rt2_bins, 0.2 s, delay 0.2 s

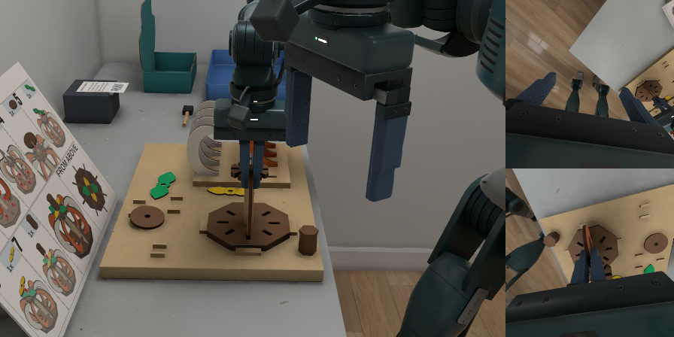R 407 -233 142, 1 0 -100, 87 -49 1, 5. L 512 94 338, 0 0 -100, 0 -100 0, 110. Base. Camera 820 475 563, -45 -77 -44, -87 50 2

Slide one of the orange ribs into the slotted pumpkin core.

0 128 128 123 128 128 128 254 128 128 128 128 128 128 0 128 128 128
